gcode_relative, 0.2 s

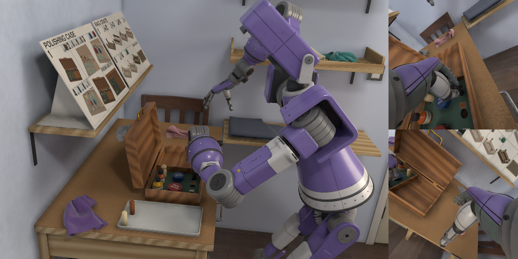R 310 -454 232, 0 0 -100, 100 0 0, 96, tips 15 -12 123, 21 106 124, 4 106 125, -13 107 122. L 394 -151 71, 0 0 -100, -21 98 0, 10, tips 14 -31 124, 23 -55 125, 6 -58 125, -10 -43 56. Base. Camera 367 1209 826, 3 -92 -39, -100 -5 5

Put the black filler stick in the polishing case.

T2 G91 G1 X-0.2 Y-0.1 Z-4.6 A0.0 B0.0 C0.0 S0.0
